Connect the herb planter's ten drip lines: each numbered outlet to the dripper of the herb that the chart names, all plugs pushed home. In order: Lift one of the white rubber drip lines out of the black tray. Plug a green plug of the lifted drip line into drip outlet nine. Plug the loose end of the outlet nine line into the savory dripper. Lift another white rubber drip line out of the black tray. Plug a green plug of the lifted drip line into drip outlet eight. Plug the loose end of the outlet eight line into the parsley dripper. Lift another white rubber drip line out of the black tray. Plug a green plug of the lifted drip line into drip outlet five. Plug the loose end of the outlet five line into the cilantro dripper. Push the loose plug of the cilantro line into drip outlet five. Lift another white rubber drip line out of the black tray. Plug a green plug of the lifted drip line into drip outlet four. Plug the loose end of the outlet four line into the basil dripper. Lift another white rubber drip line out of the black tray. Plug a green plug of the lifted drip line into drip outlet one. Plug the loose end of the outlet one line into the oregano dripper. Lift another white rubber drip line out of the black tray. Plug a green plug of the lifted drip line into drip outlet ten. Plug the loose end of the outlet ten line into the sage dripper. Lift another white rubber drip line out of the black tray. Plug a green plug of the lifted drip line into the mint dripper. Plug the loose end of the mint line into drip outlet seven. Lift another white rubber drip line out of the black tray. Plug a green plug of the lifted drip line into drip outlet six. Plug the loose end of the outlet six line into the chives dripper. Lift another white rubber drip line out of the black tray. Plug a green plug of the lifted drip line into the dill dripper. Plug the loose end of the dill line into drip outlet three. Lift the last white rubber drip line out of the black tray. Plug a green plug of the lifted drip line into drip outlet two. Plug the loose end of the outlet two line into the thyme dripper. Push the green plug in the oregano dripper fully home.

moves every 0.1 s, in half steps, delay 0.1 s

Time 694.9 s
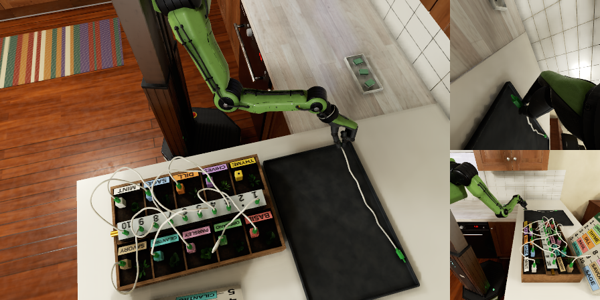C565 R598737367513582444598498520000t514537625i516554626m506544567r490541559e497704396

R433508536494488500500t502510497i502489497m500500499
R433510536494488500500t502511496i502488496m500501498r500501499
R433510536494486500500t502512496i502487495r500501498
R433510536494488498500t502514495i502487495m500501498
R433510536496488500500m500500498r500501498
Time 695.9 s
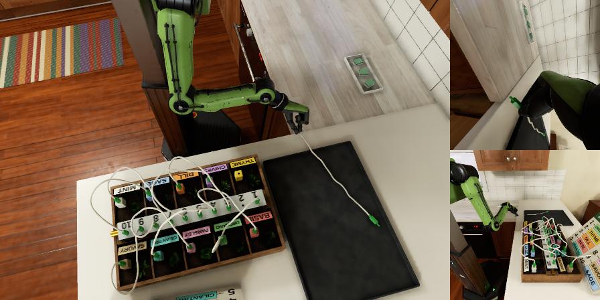C565 R563743386524579444592499538000t514535625i517551625m506545564r490543557e458709400

R437522533506496502500r500499502
R439526531506496502500
R439532531506494502500t501509497i501494498r500500501
R441536531506494502500t502509497i502492497
R445538529t502510496i502491496m500500499r500500499
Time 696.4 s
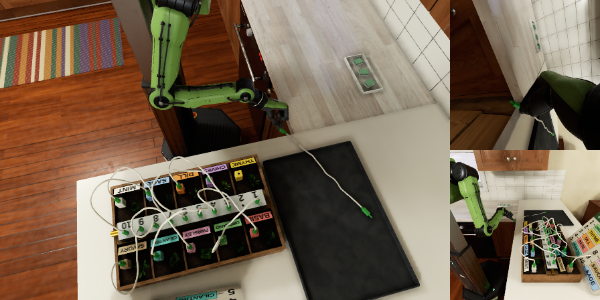C565 R547750394526582449590498543000t514540625i517550625m506545566r490542559e441706404

R453532523504496502500t502509497i501493497r500500499
R462524519t502512496i501491497m500500498r500500498
R478512510t502513496i501489496m500500498r500501498
Rt501506499i500496499
Rt501504499m500500501r500500501
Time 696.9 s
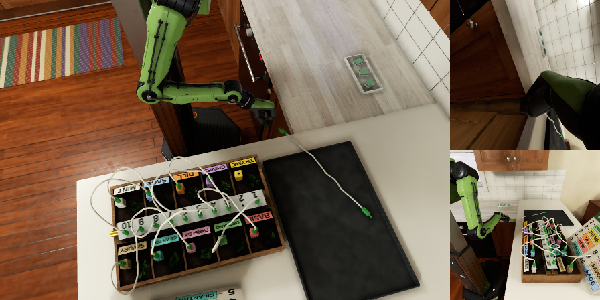C565 R539755398526583451590498544000t514540625i517550625m506545564r490543556e434704408

Rt502503498i501498499m500499503r500499503
Rm500499504r500498504
R500500502i501499499m500499504r500499504
R500500502500500500500t501504499i500501500m500500504r500499504
Rt501505499i500501500m500500503
hold
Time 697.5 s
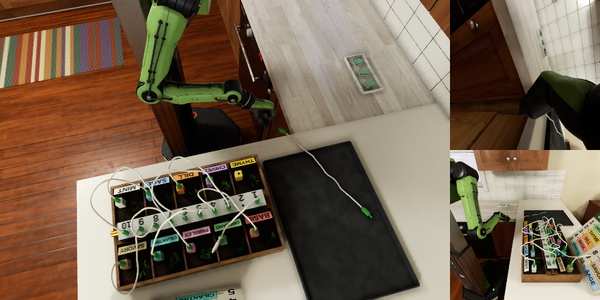C565 R539755398526583452590498544000t514538625i518548625m506543570r490541562e434704408

Rm500500501
Rt501504498i500502500m500500501r500500501
Rt501504499m500500501
Rm500500501
Rt501506499i500501500
Rt501505498
Rt501504498i500502500
hold
Rt501505499i500501500
Rt501506499m500500499r500500499
R502500500m500500498r500500498
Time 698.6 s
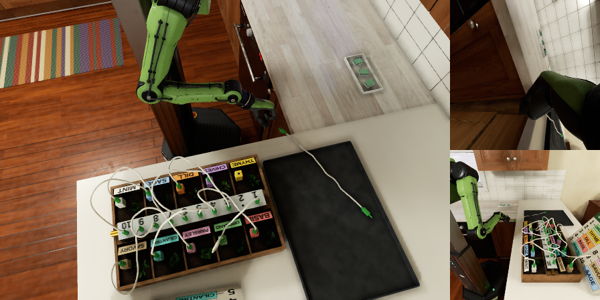C565 R539755398526583452590498544000t514538624i518548625m506543572r490541564e434704408

R506498498496496496500t501501499i500506501m500500499r500500499
R510494498492490494500t500492499i498517502m500500502r500500502
R514492498486486490500t500487499i498522502m500500504r500500504
R518488498484484488500t500488500i498516500
R520488498482484486500t500494501i498507499
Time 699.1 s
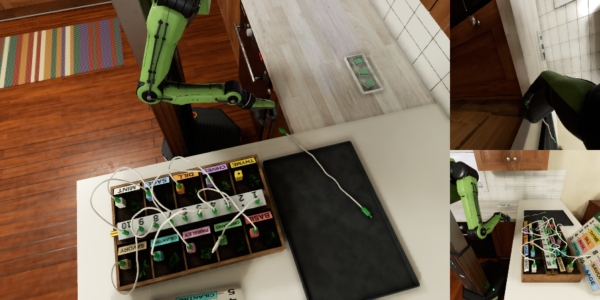C565 R543753398536577447585497553013t514528624i516567627m506543574r490541566e434704408

R520488498482484486500i499501499
R522492496486488490500
R524496493490492492500
R524502491494496496500t501501500
R522504492496500498500
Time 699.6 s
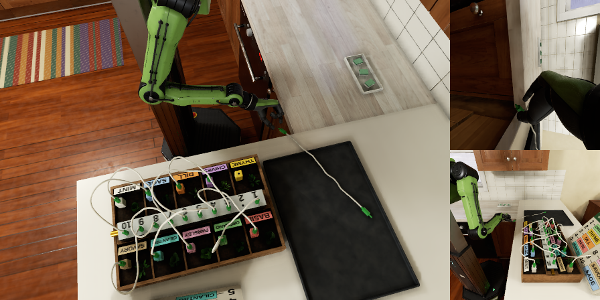C565 R549751396547567442579497561014t514526625i515568626m506544574r490541566e437705407

R514504496
hold
hold
Rt500501500
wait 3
R500502498502498492500
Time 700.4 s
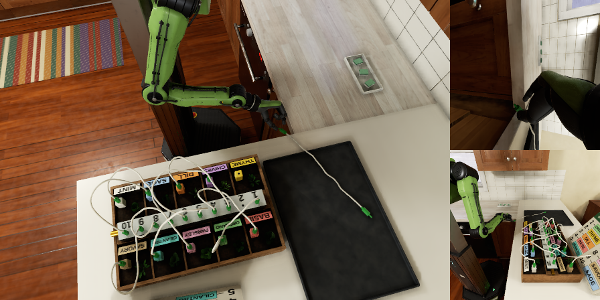C565 R551752395547566442580497560013t515528625i515568626m506544574r490541566e438706407

R502506496504498484500
R500510494505496476500
R498510494505494472500
R494508496507494472500
R492504496507494472500
